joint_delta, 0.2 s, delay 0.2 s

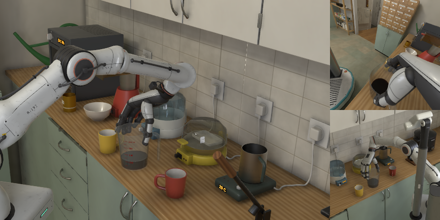R joints -51 50 58 -3 114 -133, 338 532 131, -16 -26 -95, -84 54 -1, 113, tips 21 4 177, 30 145 178, 5 133 178, -18 134 173, -39 133 153. Torso joints 580. Camera 732 -897 797, -18 92 -36, 98 20 3

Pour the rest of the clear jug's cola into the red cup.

R460413579512361630485t502529499i500485504m500486499r500500500l499502499
